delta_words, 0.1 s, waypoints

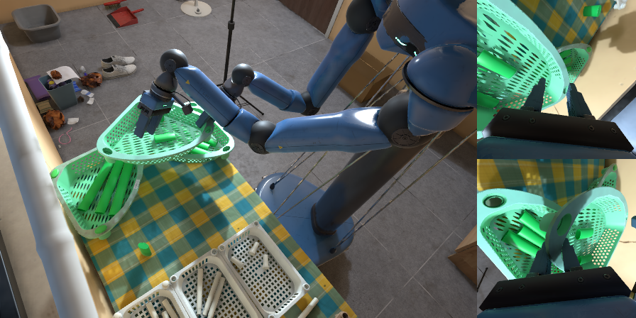R -31 777 699, -55 76 -34, -61 -64 -46, 25. L -198 687 571, -38 83 -40, -41 -54 -73, 43. Base. Camera 922, 10 81 58, 99 -13 0

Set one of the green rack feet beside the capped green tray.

R up 1 away 1 tipaway 0 close 25 L down 13 away 124 tipaway 29 ccw 27 tipleft 7 B500500500
